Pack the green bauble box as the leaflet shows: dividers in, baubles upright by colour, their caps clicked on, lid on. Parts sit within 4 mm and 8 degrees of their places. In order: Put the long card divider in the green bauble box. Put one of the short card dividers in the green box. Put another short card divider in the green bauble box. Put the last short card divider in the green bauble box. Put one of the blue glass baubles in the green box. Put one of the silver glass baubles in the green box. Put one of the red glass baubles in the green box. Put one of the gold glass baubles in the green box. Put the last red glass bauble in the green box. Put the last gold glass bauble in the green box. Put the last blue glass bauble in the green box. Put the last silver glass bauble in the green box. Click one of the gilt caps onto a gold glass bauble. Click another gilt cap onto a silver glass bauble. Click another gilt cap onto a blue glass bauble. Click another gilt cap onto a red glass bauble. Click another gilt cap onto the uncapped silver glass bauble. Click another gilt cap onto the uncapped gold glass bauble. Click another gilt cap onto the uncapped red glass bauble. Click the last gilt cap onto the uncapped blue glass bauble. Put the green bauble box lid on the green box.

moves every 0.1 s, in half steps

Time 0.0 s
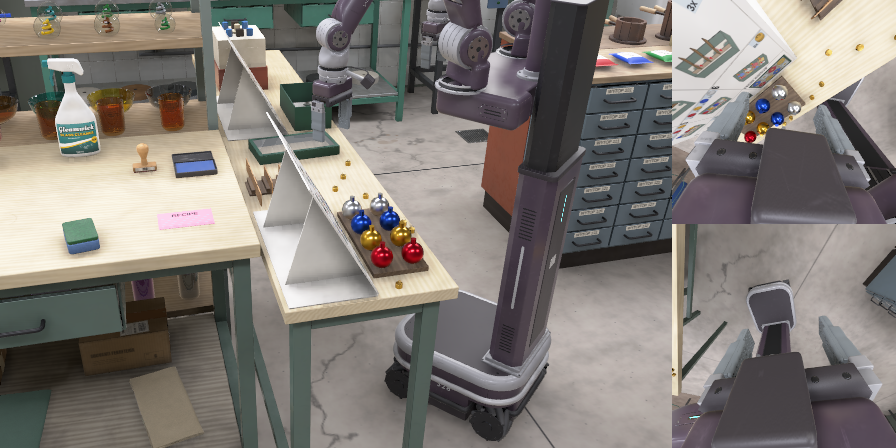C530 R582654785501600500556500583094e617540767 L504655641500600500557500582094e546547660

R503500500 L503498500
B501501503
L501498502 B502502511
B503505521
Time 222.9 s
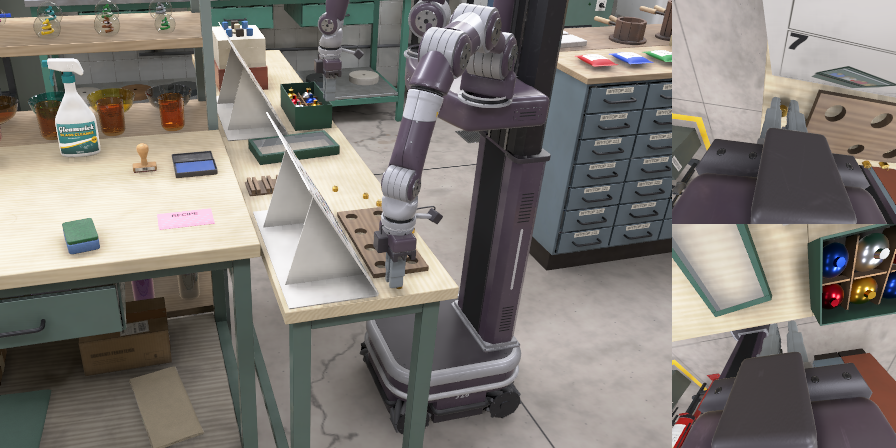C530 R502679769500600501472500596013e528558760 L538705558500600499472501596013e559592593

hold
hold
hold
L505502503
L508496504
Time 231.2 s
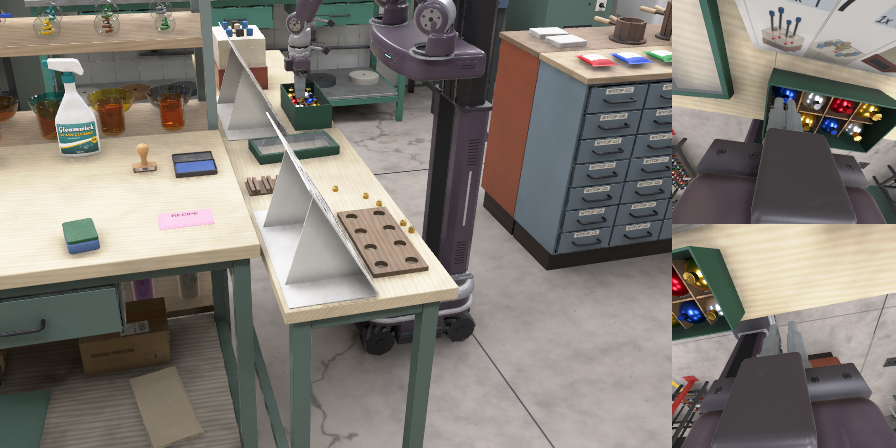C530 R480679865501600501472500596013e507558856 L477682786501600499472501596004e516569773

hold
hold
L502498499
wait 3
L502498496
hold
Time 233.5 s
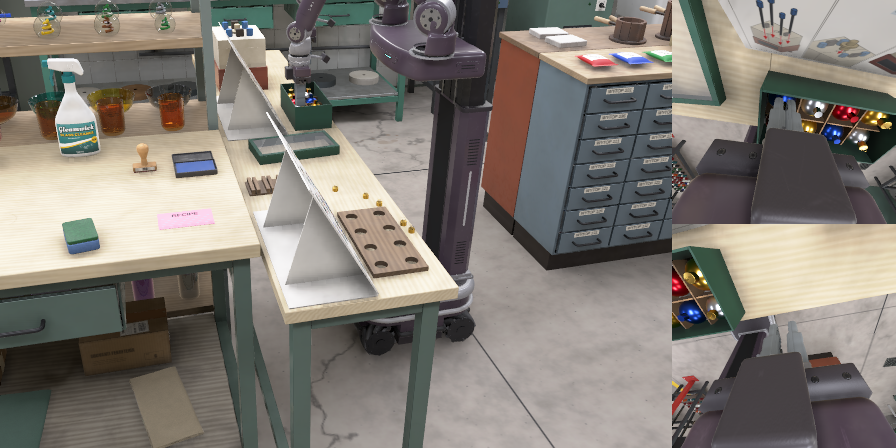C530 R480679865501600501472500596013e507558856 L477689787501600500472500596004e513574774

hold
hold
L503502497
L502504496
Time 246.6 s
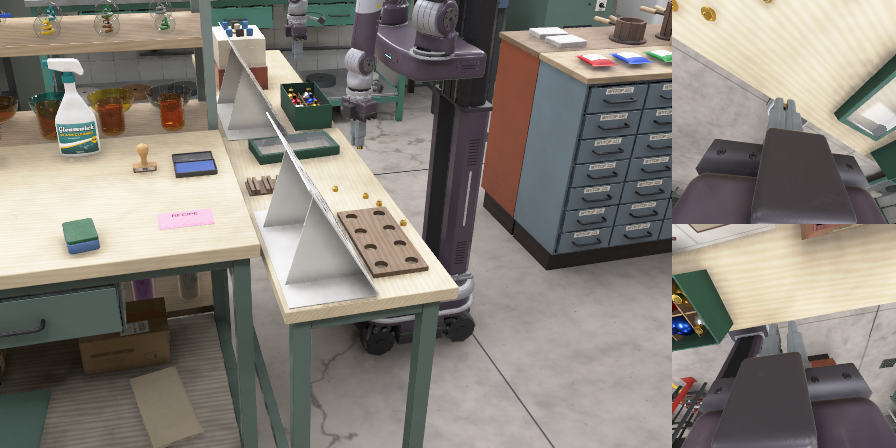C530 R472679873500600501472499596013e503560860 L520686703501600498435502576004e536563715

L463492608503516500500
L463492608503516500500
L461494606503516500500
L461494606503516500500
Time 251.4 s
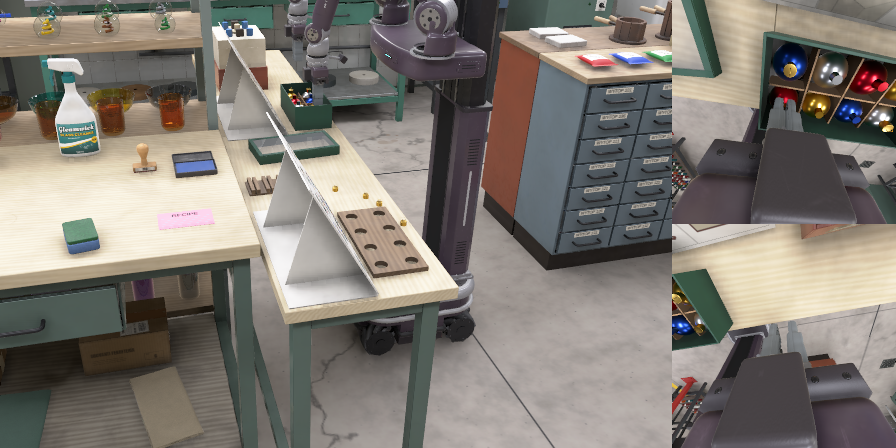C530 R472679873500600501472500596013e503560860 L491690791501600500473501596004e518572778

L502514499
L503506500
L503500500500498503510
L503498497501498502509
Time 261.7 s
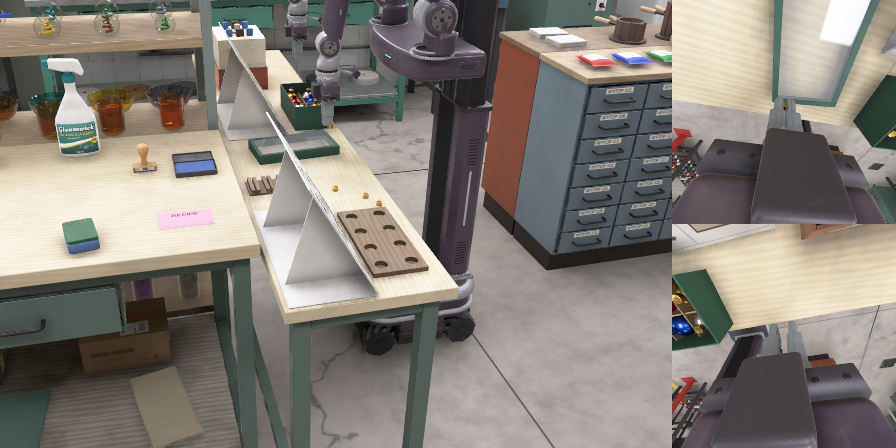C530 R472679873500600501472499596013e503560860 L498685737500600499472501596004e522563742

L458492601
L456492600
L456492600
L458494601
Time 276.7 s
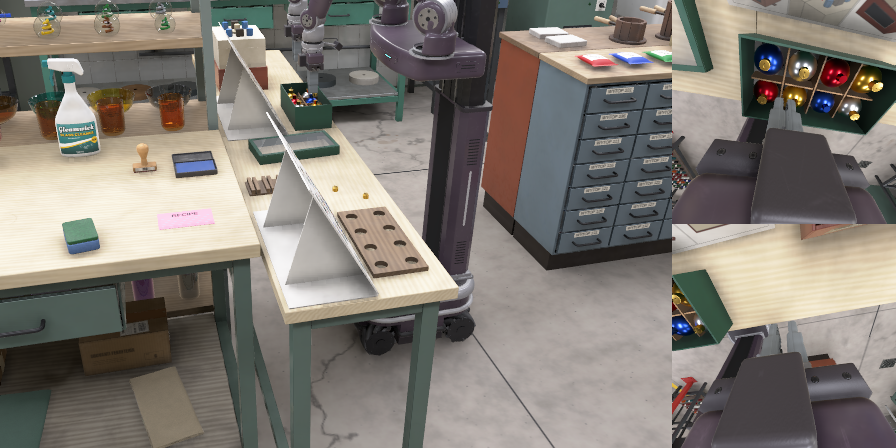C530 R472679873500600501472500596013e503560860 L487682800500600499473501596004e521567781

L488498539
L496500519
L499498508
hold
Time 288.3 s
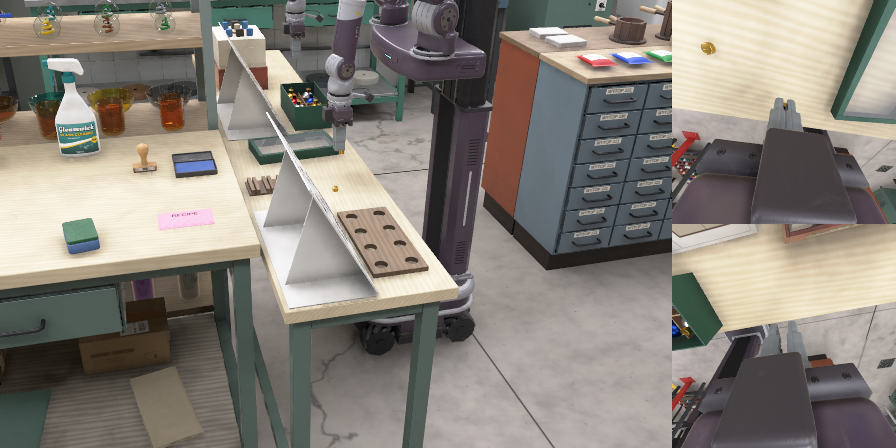C530 R470679880501600501472499596013e502562864 L507692707500600499473501596004e527569718

L462486603
L462486603
L462484603
L460484602
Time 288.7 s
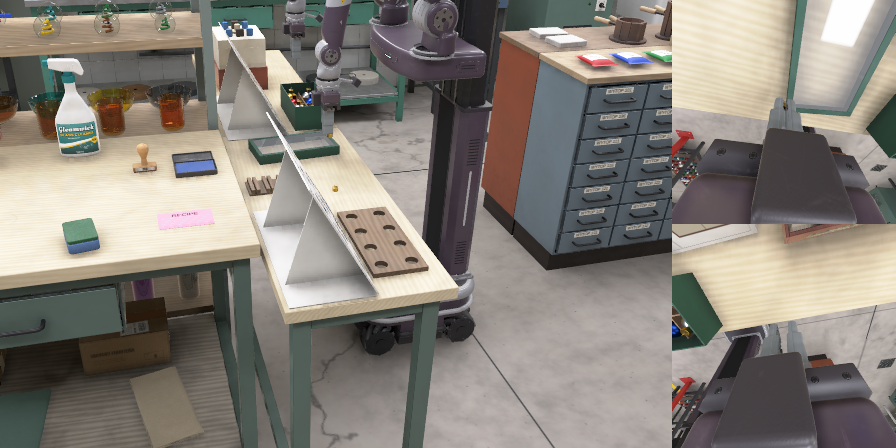C530 R470679880500600501472499596013e502562864 L499688730500600499473501596004e521566734

L463486602
L462484600
L460484602
L460486605
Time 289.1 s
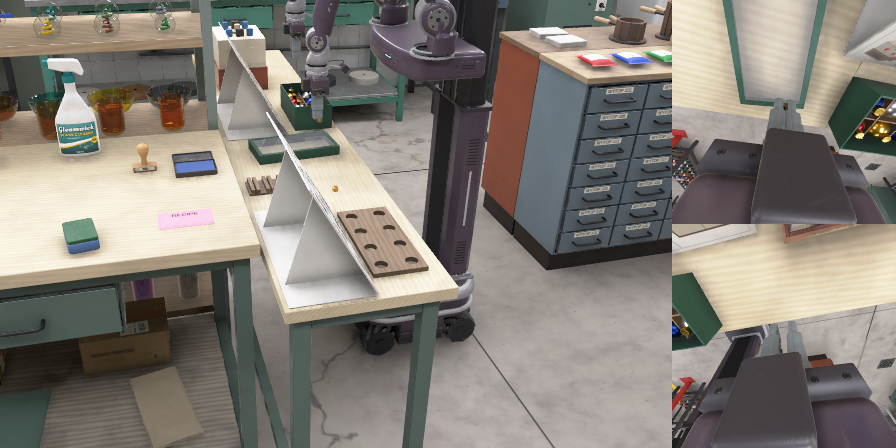C530 R470679880500600501472499596013e502562864 L491685752500600499473501596004e518564750

L462486603
L460486602
L460490602
L462492603
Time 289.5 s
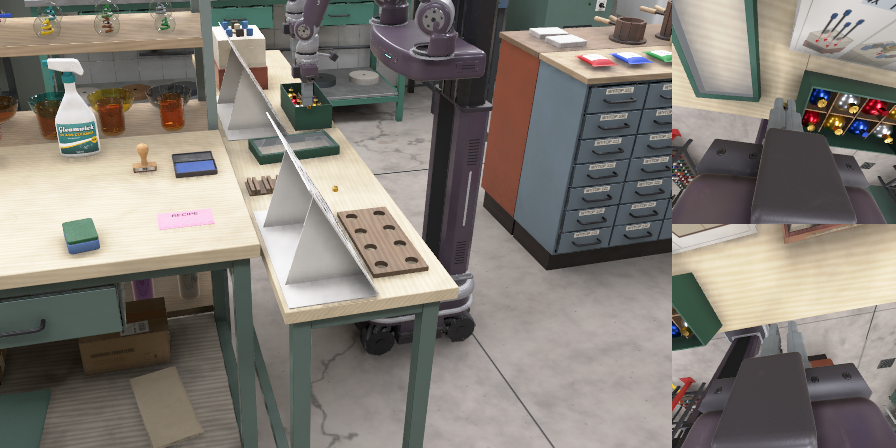C530 R470679880500600501472500596013e502562864 L483683774500600499473501596004e517566764

L462494603
L460498602
L459500603500500500500
L460500602
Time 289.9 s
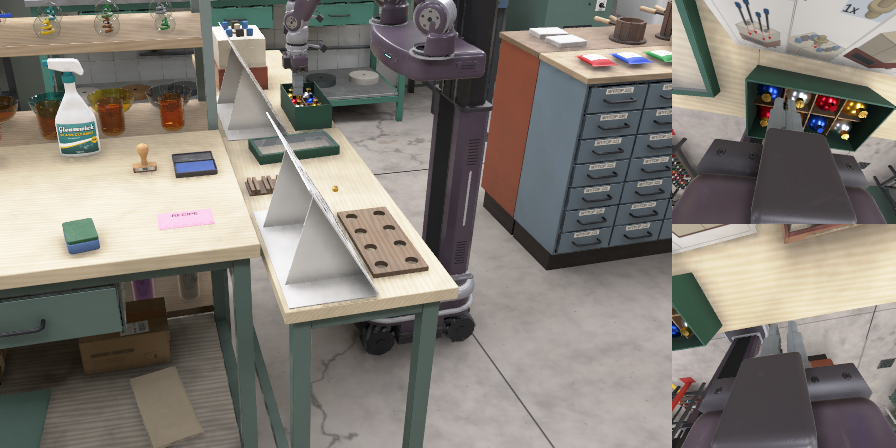C530 R470679880500600501472499596013e502562864 L474682796501600498473502596004e515571777

L463500599
L470500583
L476500562
L485498539
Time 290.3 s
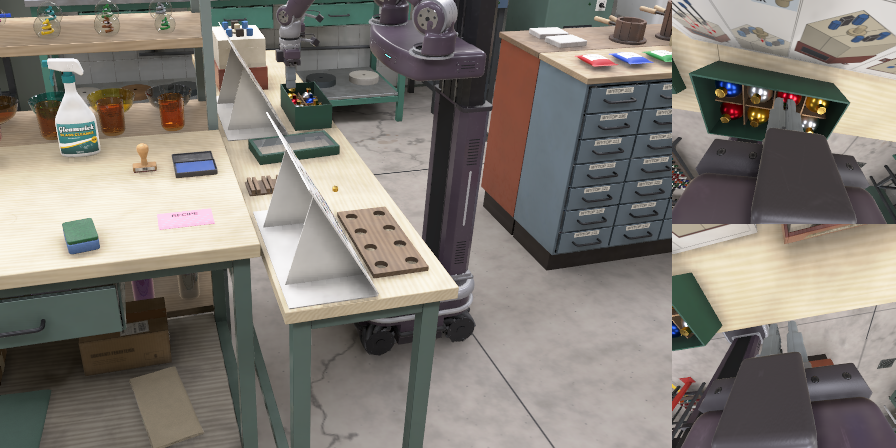C530 R470679880500600501472500596013e502562864 L468682812501600499473502596004e513579787

L492498522
hold
hold
L502498499
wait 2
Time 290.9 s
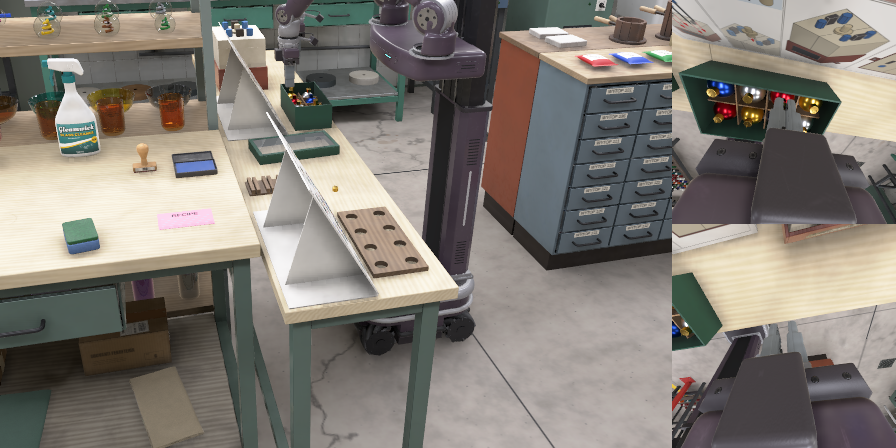C530 R470679880501600501472500596013e502562864 L468682814501600499473501596004e513581788

hold
R503498497 L503498497
L505498496
R502496496
hold
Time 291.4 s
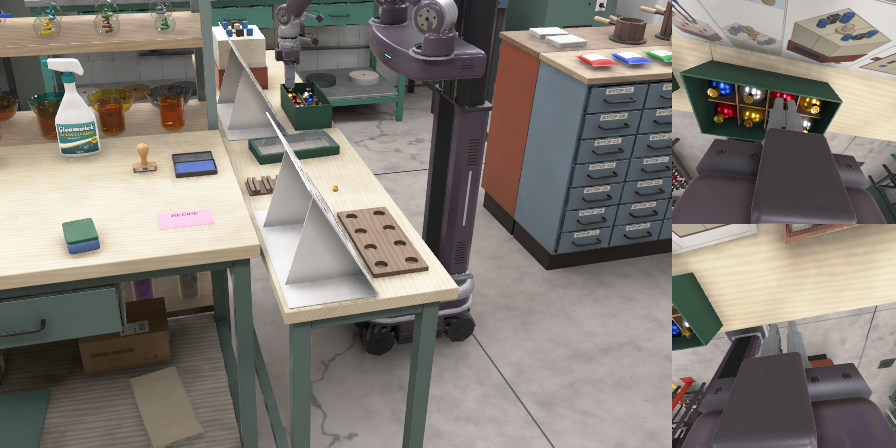C530 R470679880500600501472500596013e502561864 L468682814501600499473501596004e513580788

L502498499
hold
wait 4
L507504502
L511510504
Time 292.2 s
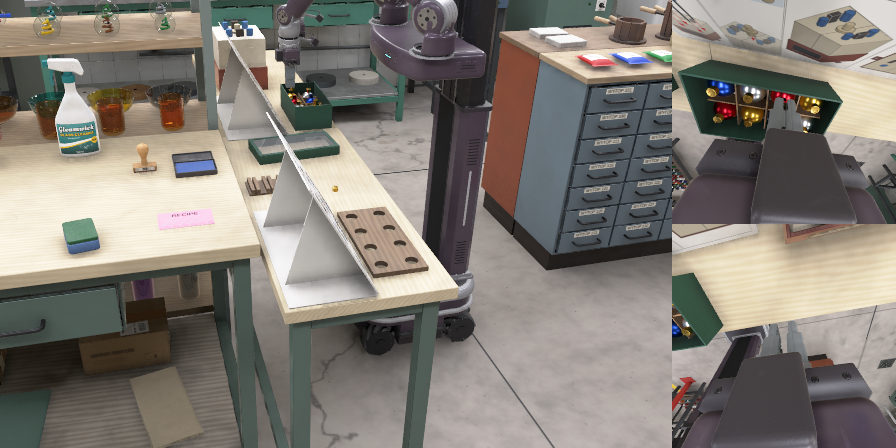C530 R470679880501600501472500596013e502561864 L468683815501600499473501596004e513581788

L514516504
L511518504
L506522500
L504522499
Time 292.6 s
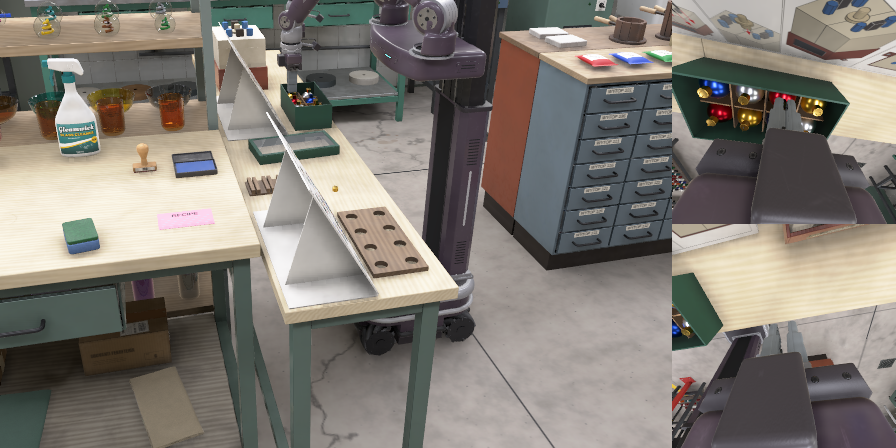C530 R470679880500600501472500596013e502561864 L470688815501600499473501596004e513583789

L503514497
L502502499501500502500
R504498499
hold
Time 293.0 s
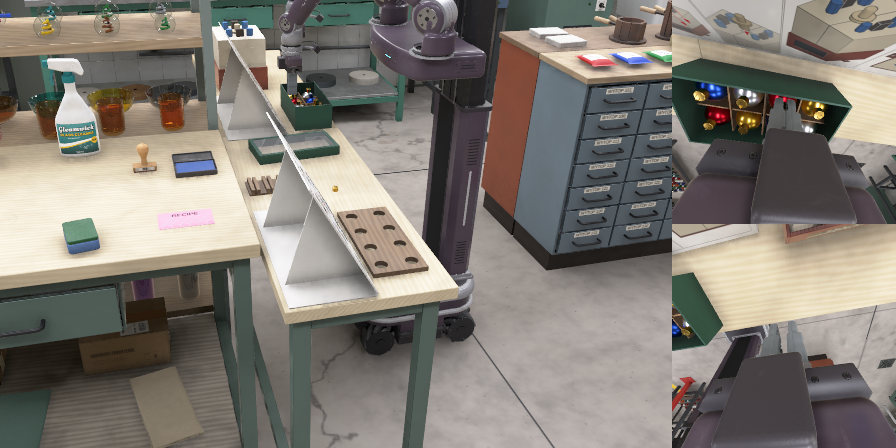C530 R470679880501600501472500596013e502561864 L470689815500600500473500596004e513584789

hold
L504500499
R502498499 L506504498
L506508498
L503510497
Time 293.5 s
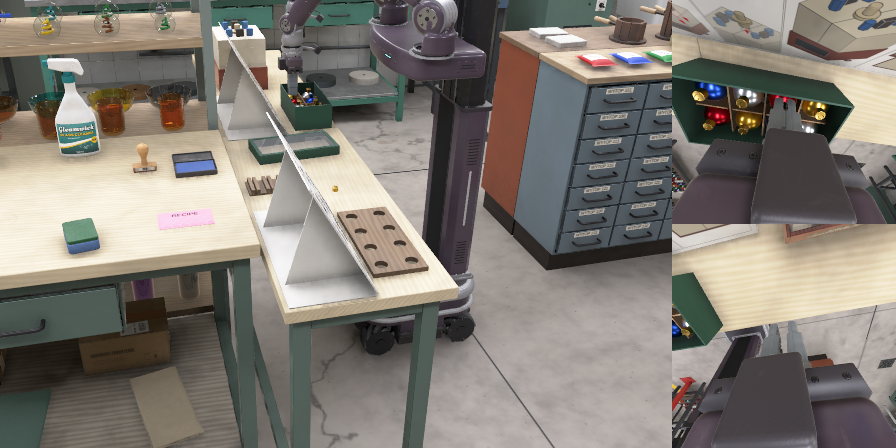C530 R470679880501600501472500596013e502561864 L470690815500600500473500596004e513585789

L503514497
L505518496
hold
hold
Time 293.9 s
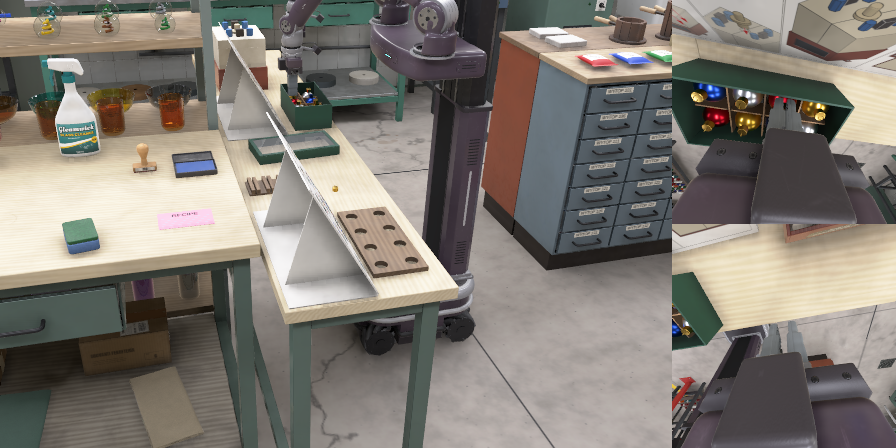C530 R470679880500600501472500596013e502562864 L470690815500600500473500596004e512585789

L505508496
L505502496499500498510
L505500496500500500509
hold
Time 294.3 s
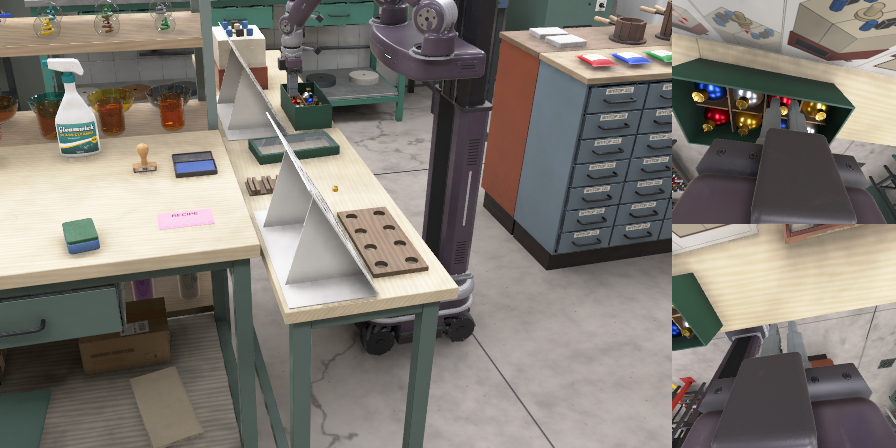C530 R470679880501600501472500596013e502562864 L470690815500600500473500596013e512585789

L504500499
hold
hold
hold
L502486499
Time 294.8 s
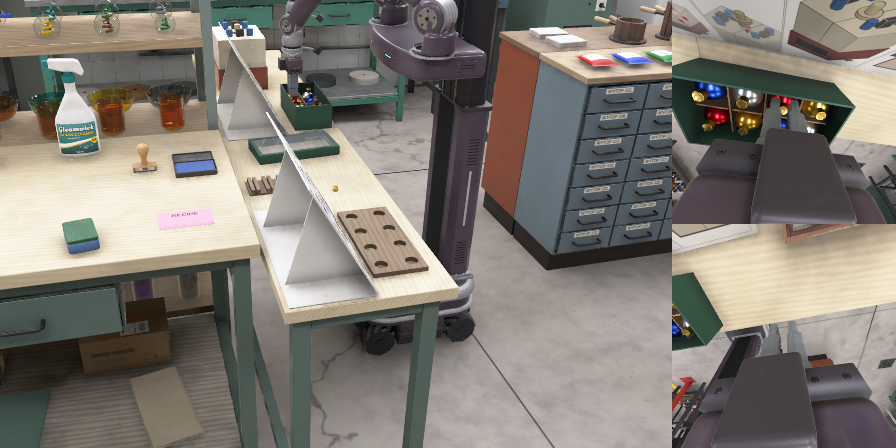C530 R470679880501600501472500596013e502561864 L470690815500600500473500596013e513585789

L503470495
L506452476
L515446453
L523462425
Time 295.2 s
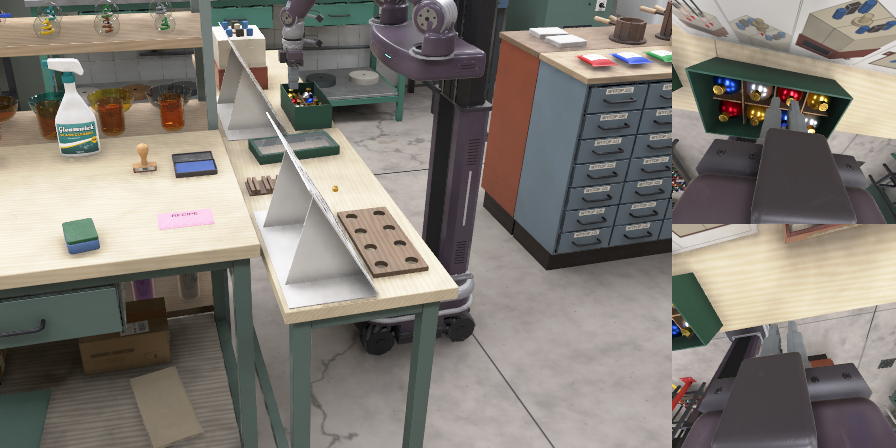C530 R470679880501600500472500596013e502561864 L471682810500600500473500596013e515576786

L526486404
L527496396499500498500
L530498393
L531498395
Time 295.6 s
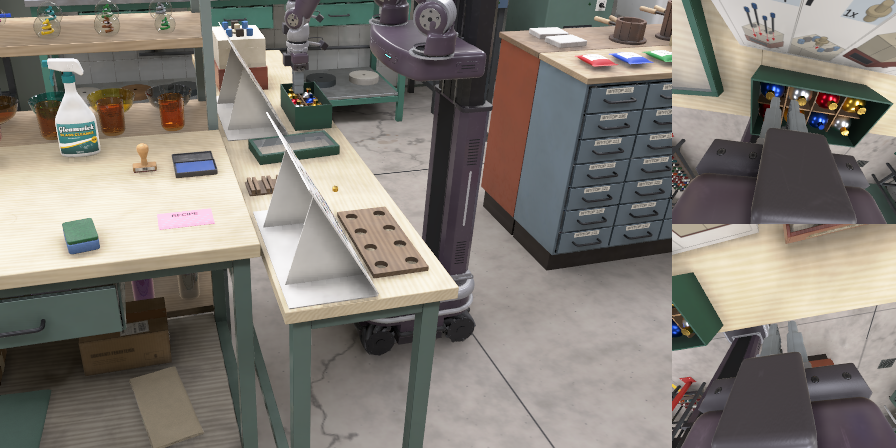C530 R470679880501600500472500596013e502561864 L476680789500600500473500596013e516568774

L531498395
L531502395
L530504396
L527506396
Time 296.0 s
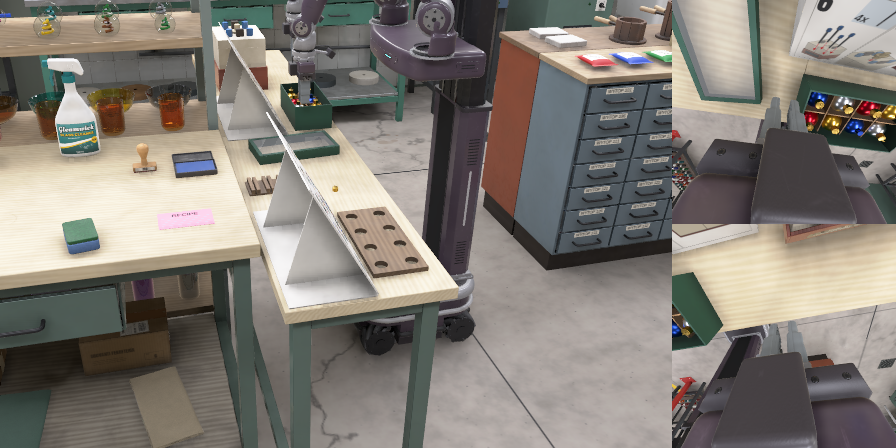C530 R470679880501600500472500596013e502562864 L482680767500600500473500596013e517564761

L529510395
L530514396
L531516398
L530518396
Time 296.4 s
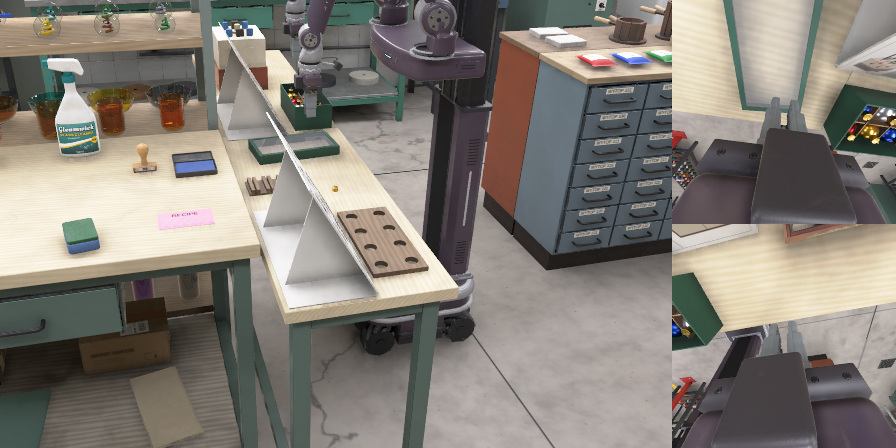C530 R470679880501600500472500596013e502562864 L487683745500600500473500596013e518564747

L530518396
L530518396
L530518396
L528518397
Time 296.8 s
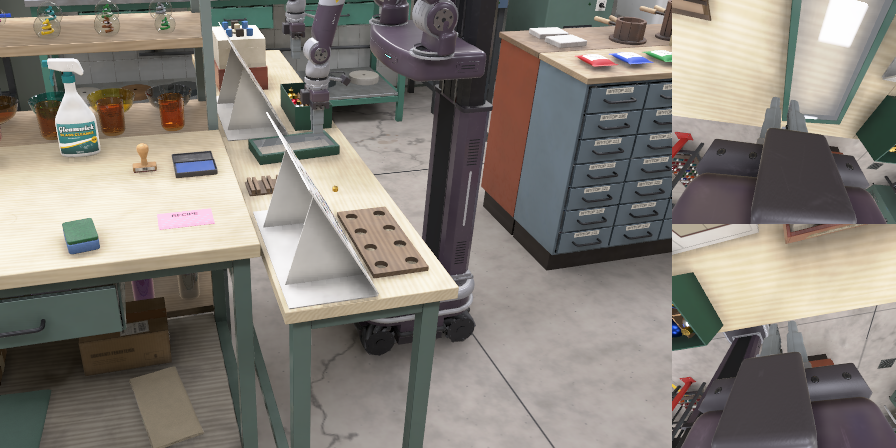C530 R470679880501600500472500596013e502562864 L493688723500600500473500596013e520567732

L530518396
L530518396
L530518396
L530518396
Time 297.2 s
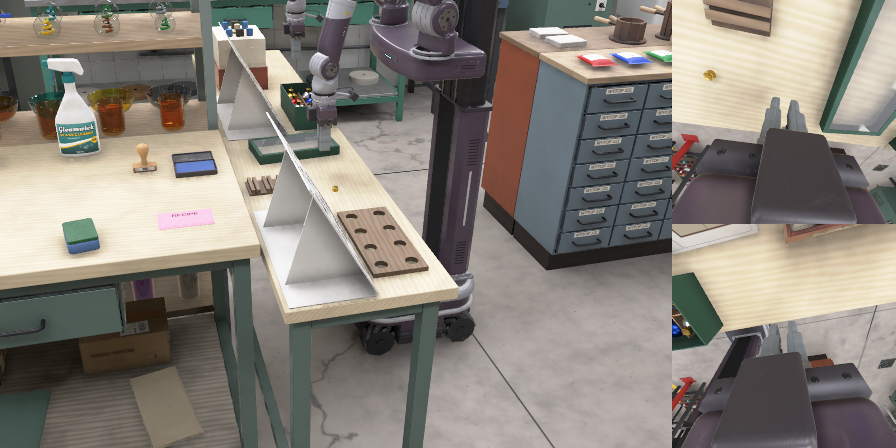C530 R470679879500600501472500596013e502562864 L498692701500600500473500596013e523572717

L529518395
L527518399
L528518403
L524514420
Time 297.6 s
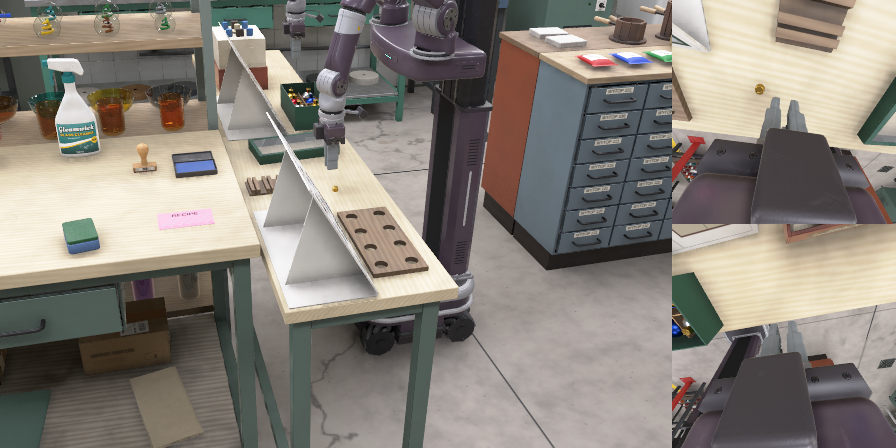C530 R470679879500600501472500596013e502562864 L504696679500600500473500596013e528579704

L518510440
L512506461
L506502479
L504500489
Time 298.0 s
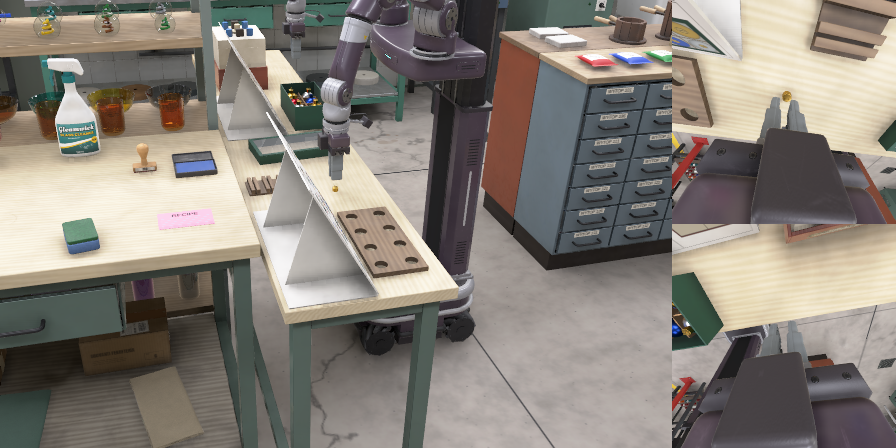C530 R470679879500600501472500596013e502562864 L506697670500600500473500596013e531582699

L503498497500500500500
hold
hold
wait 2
L500500503
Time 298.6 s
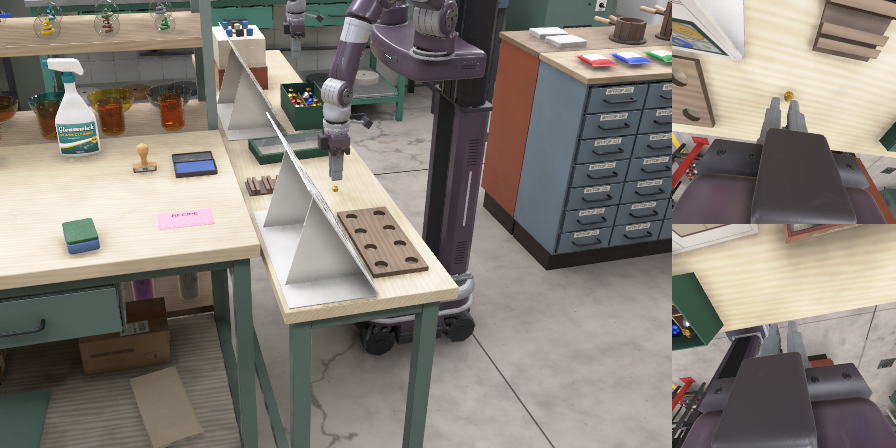C530 R470679879500600501472500596013e502562864 L506697669501600500473500596013e531582699

hold
hold
hold
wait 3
L495514507
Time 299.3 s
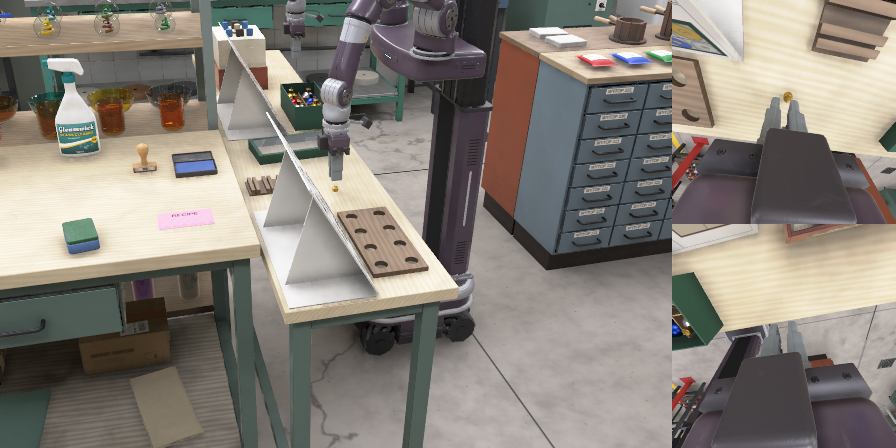C530 R470679879500600501472500596013e502562864 L506698670500600500473500596013e531583699

L490530513
L493530511
L498520501
L502514499
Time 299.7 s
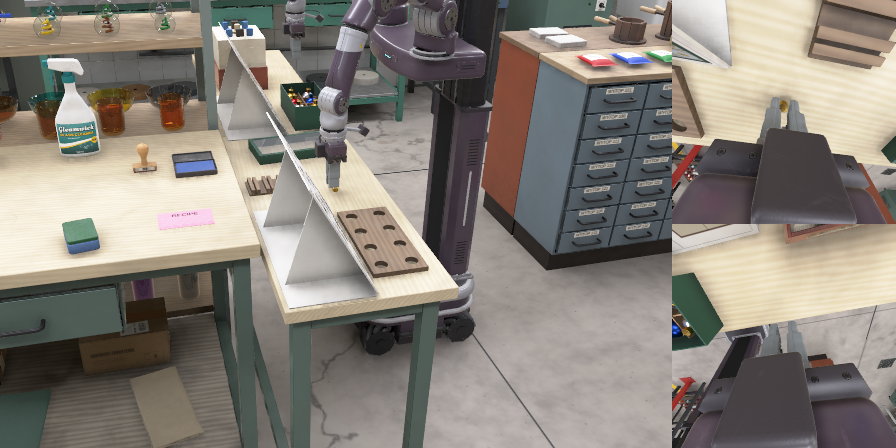C530 R470679879501600501472500596013e502562864 L504704671501600500473500596013e529587698

L503510500
hold
hold
L501500502500500500487
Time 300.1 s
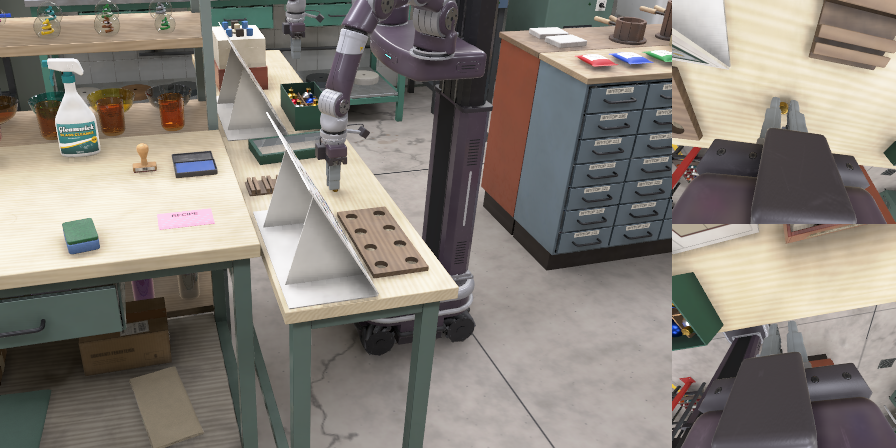C530 R470679879500600501472500596013e502562864 L505705671501600500473500596013e528589698

hold
hold
hold
hold
hold
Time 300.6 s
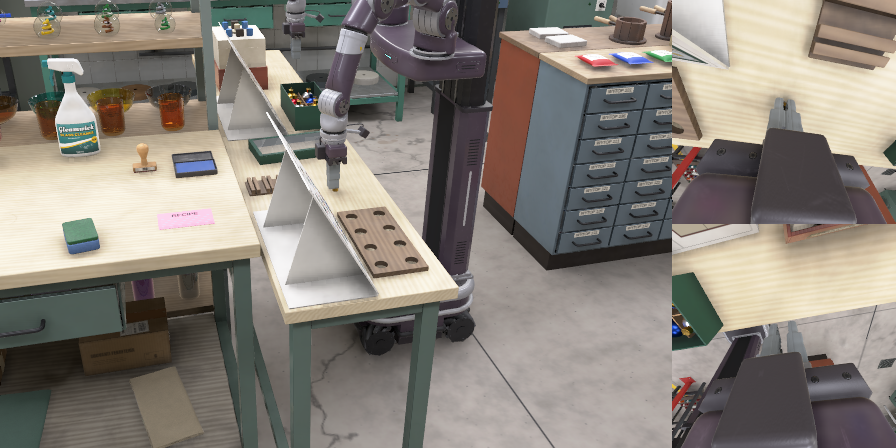C530 R470679879500600501472500596013e502562864 L505705671501600500473500596004e528589698

L499478508
L497460524
L491458555
L489470586
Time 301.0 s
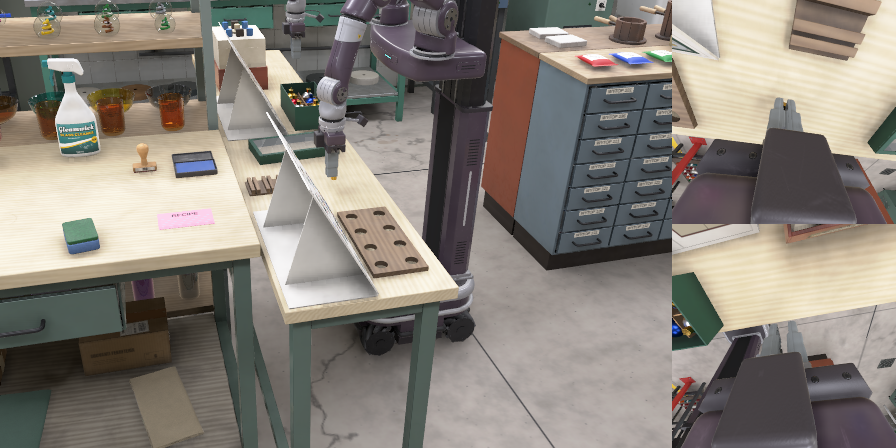C530 R470679879500600501472499596013e502562864 L503698679500600499473501596004e528582702

L484478602
L484480608
L484480608
L485480607
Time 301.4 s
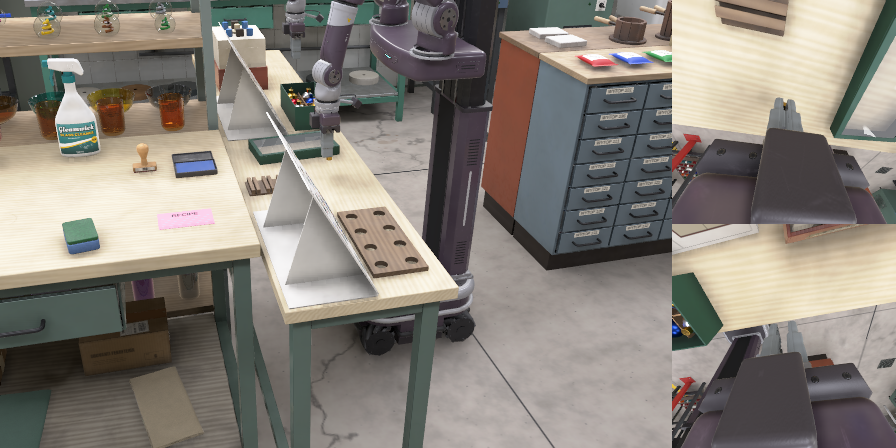C530 R470679879501600501472499596013e502562864 L500694702501600499473501596004e523574716

L484482608
L485482607
L485482607
L484480608
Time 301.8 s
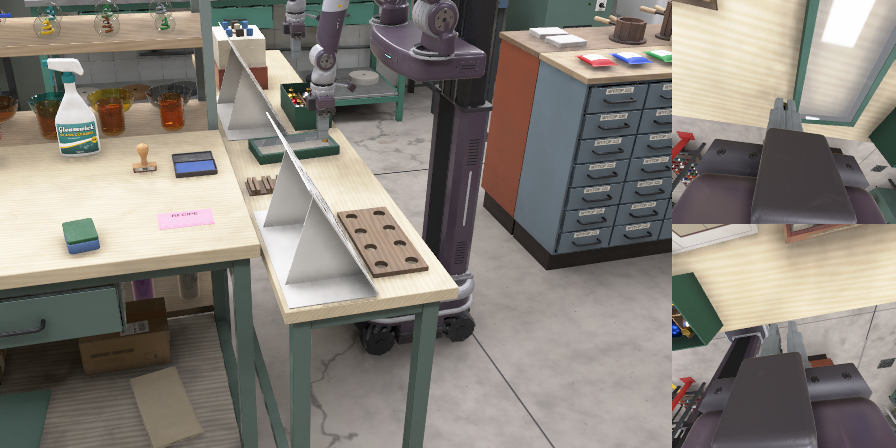C530 R470679880501600501472499596013e502562864 L496690725501600499473501596004e520569731

L483480606
L484482605
L484482605
L483482606
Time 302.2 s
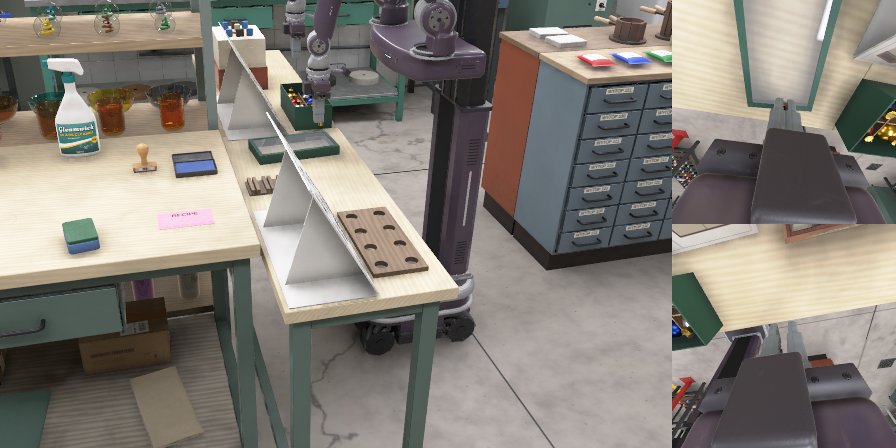C530 R470679880501600501472500596013e502562864 L493686748501600499473501596004e518565747

L484482608
L484482608501500502500
L484484605
L484488605
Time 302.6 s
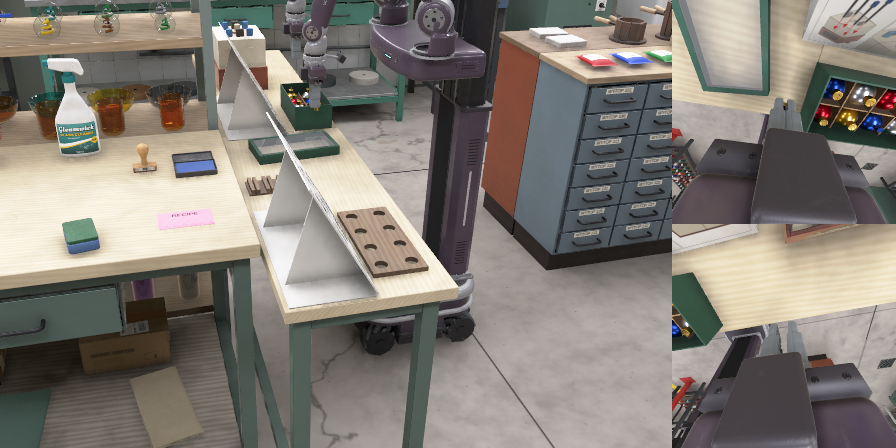C530 R470679880501600501472500596013e502562864 L489683771500600499473501596004e519564763

L484492608
L483494606
L483496606
L484498608
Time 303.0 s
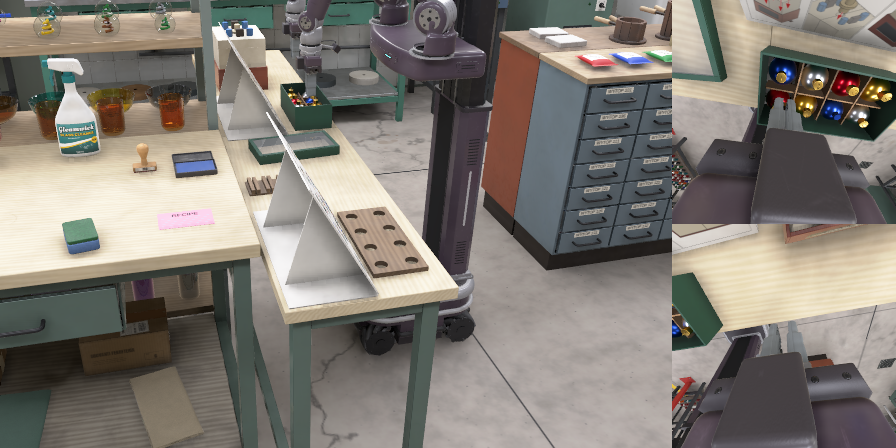C530 R470679880500600501472500596013e502561864 L485682794500600499473501596004e520567777

L485500607
L484500602
L487498584
L491498563
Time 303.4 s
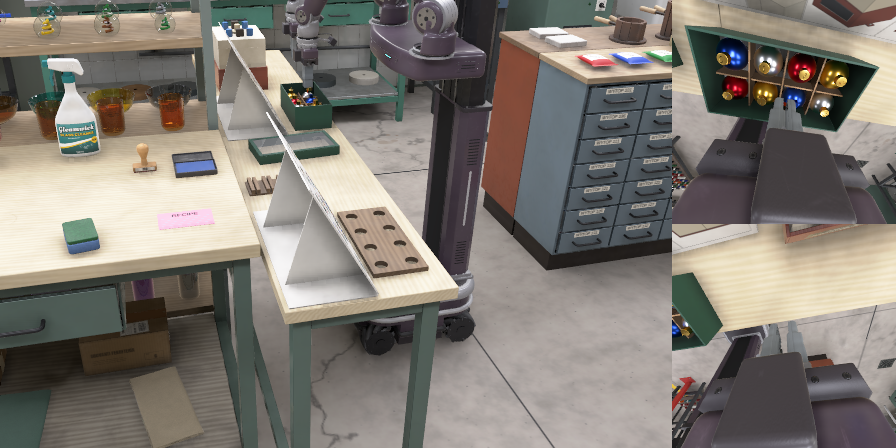C530 R470679880500600501472500596013e502561864 L482682814500600499473501596004e520572788

L495500541
L498500523
hold
L501498502
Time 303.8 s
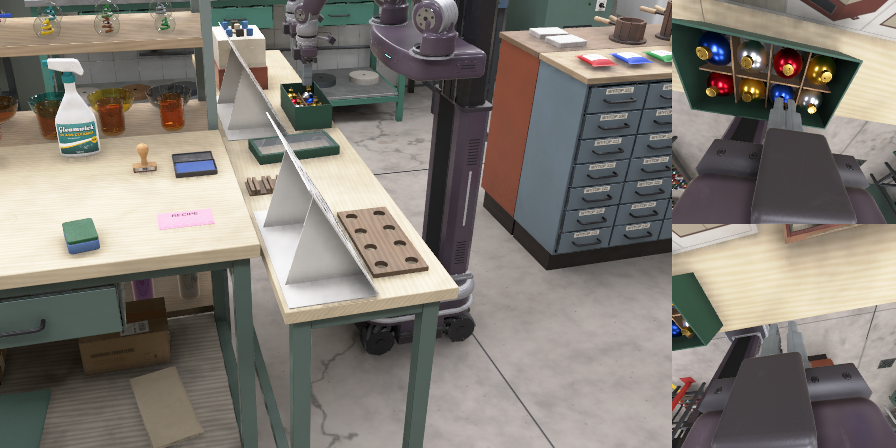C530 R470679880501600501472500596013e502561864 L482682819500600500473500596004e520574791

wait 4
L503498497
L502498496
hold
L503498497
